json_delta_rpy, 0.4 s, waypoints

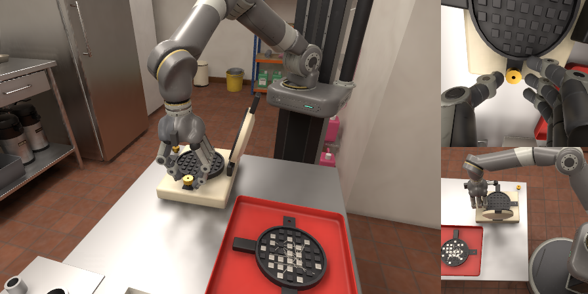R 714 -26 93, -2 4 -100, -49 87 5, 34, tips 0 -29 176, 30 27 178, 0 27 178, -30 27 178. Base. Camera 1097 368 497, -69 -51 -51, -60 80 0

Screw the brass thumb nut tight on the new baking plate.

{"arm": {"position": {"x": 1.2, "y": -1.6, "z": -4.0}, "rotation": {"roll": 0.0, "pitch": 0.0, "yaw": 44.0}, "grip": 0.21, "thumb": {"thumb_x": 0.0, "thumb_y": 2.4, "thumb_z": 0.0}, "index": {"index_x": 0.0, "index_y": -2.4, "index_z": 0.0}, "middle": {"middle_x": 0.0, "middle_y": -3.1, "middle_z": 0.0}, "ring": {"ring_x": 0.0, "ring_y": -3.0, "ring_z": 0.0}}, "base": {"forward": 0.6, "left": 0.0, "turn_left": 0.0}}
